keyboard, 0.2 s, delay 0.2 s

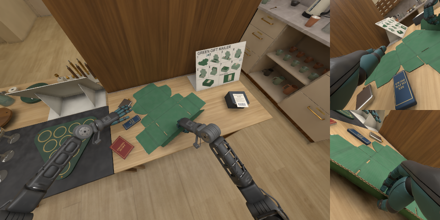R 106 677 251, -12 99 11, -68 -17 71, 18, tips 16 30 124, 21 63 125, 4 63 125, -12 64 121. L -275 659 297, 28 91 30, -63 41 -66, 29, tips 55 -104 74, 27 -143 97, 4 -153 102, -18 -145 97. Base. Head 0 60. Camera 1505, 0 87 50, 100 0 0

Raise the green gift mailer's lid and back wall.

R> x14 thumb -1 3 0 index 0 -4 0 middle 0 -4 0 ring 0 -3 0 L> a5 f11 s4
